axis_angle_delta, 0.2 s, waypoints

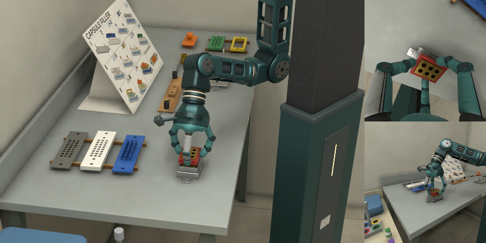R 86 295 60, 6 1 -100, 60 -80 2, 51, tips 0 -30 151, 30 18 152, -31 18 152. Base. Camera -914 1258 930, 64 -60 -48, -68 -73 0

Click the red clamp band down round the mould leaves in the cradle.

position: 0.0 0.0 -0.6; gripper: 3.6; thumb: 0.0 2.2 -0.9; index: -4.2 -1.7 -2.5; middle: 4.3 -1.8 -2.6
base: 0.0 0.0 0.0
